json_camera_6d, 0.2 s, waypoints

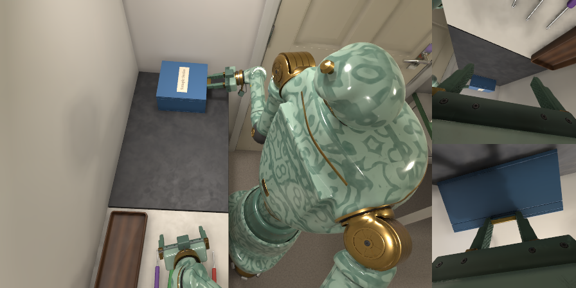R -27 -283 1207, -98 9 18, -2 87 -50, 44. L -105 278 813, -22 -20 95, -97 16 -19, 110. Base. Camera 1007, 8 -49 -87
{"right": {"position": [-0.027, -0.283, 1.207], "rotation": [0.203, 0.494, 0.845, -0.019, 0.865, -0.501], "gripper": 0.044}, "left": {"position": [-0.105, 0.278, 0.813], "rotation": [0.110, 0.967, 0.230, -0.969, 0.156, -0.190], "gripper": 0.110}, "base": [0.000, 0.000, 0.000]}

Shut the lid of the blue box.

{"right": {"position": [-0.028, -0.280, 1.212], "rotation": [0.208, 0.503, 0.839, -0.018, 0.859, -0.511], "gripper": 0.038}, "left": {"position": [-0.105, 0.279, 0.813], "rotation": [0.111, 0.967, 0.230, -0.969, 0.156, -0.189], "gripper": 0.110}, "base": [0.000, 0.000, 0.000]}
